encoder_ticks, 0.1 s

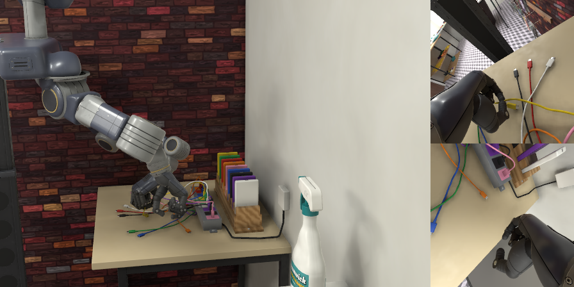R joints 59 76 -120 120 40 -81 65, 337 -243 92, -34 -31 -89, 93 0 -36, 10, tips 18 29 106, 18 65 108, 6 43 74, -10 40 66, -21 39 60. L joints 3 42 -66 67 69 -108 -121, 326 -1 30, 0 0 -100, 100 1 0, 0, tips 18 -39 106, 19 -49 107, 7 -44 64, -10 -41 57, -22 -41 51. Torso joints 644. Base. Camera -71 -1752 739, 34 91 -26, 94 -35 -1
2721,2912,682,3417,2507,1126,2791,10,18,29,106,18,65,108,6,43,74,-10,40,66,-21,39,60,2081,2523,1297,2807,2831,822,675,0,18,-39,106,19,-49,107,7,-44,64,-10,-41,57,-22,-41,51,644,0,0,2048

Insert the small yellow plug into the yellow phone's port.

2721,2912,682,3417,2507,1126,2791,9,18,29,106,18,65,107,7,43,74,-10,40,65,-20,39,60,2083,2549,1256,2840,2884,835,726,0,19,-46,103,21,-42,103,7,-45,63,-11,-42,56,-21,-42,51,644,0,0,2048
